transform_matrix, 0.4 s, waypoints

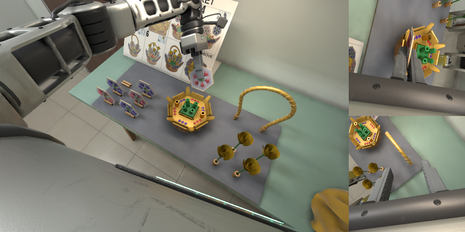R 386 -233 315, 34 41 -85, 77 -64 0, 50. L 484 60 125, -51 -42 -75, -86 15 49, 4. Base. Head 19 60. Camera 103 21 504, 47 16 -87, 32 -95 0
right matrix: 0.543 0.768 0.339 0.386 0.651 -0.640 0.408 -0.233 0.530 0.000 -0.848 0.315; gripper: 0.050
left matrix: 0.096 -0.858 -0.505 0.484 -0.895 0.148 -0.420 0.060 0.435 0.493 -0.754 0.125; gripper: 0.004
base: 0.000 0.000 0.000
head: 0.329 1.051

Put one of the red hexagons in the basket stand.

right matrix: 0.542 0.769 0.339 0.385 0.651 -0.640 0.408 -0.232 0.531 -0.001 -0.847 0.316
left matrix: 0.099 -0.858 -0.503 0.481 -0.895 0.145 -0.423 0.054 0.436 0.492 -0.754 0.118; gripper: 0.000
base: -0.001 0.000 0.000
head: 0.330 1.049
